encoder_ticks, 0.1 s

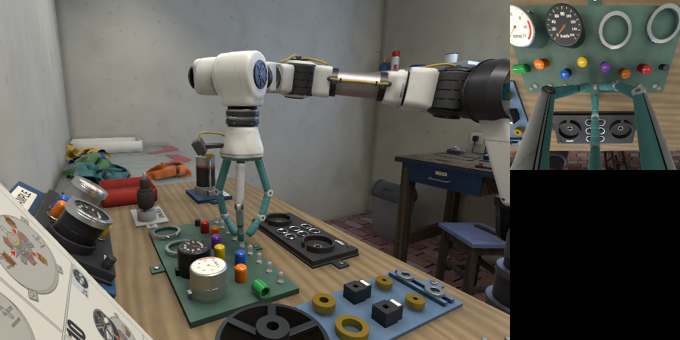R joints 105 39 -101 84 -83 86 -26, 601 -150 891, 0 0 -100, -34 -94 0, 18, tips 0 -16 200, 13 8 200, -13 8 200. Torso joints 277. Camera 746 386 1126, -30 -93 -20, -95 30 1
3238,2488,900,3003,1103,3022,1755,18,0,-16,200,13,8,200,-13,8,200,277

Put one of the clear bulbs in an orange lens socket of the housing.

3225,2489,896,3006,1094,3008,1758,19,0,-16,200,14,8,200,-14,8,200,277
